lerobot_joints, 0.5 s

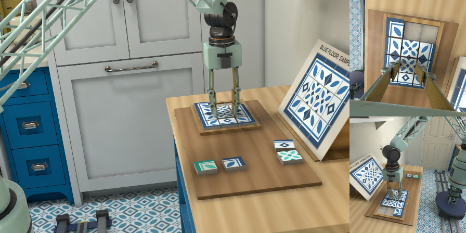R joints -43 54 78 0 48 -47, 714 635 61, 0 0 -100, 100 -1 0, 57. Torso joints 153. Camera 420 -867 667, 7 92 -38, 99 -11 -8
{"j1.pos": -42.8, "j2.pos": 53.9, "j3.pos": 77.7, "j4.pos": 0.2, "j5.pos": 48.3, "j6.pos": -46.9, "grip.pos": 32, "t1.pos": 153.3}

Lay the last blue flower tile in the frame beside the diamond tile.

{"j1.pos": -42.8, "j2.pos": 54.0, "j3.pos": 77.6, "j4.pos": 0.1, "j5.pos": 48.4, "j6.pos": -46.9, "grip.pos": 39, "t1.pos": 153.3}
